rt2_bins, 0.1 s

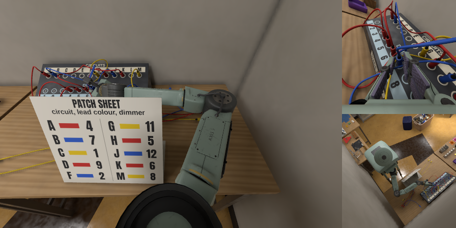R 778 356 928, 61 71 -34, 77 -45 45, 22. Base. Head -2 47. Camera 236 -3 1313, 68 -2 -73, -3 -100 0

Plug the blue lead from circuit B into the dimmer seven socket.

0 127 129 131 128 128 128 192 128 128 128 128 128
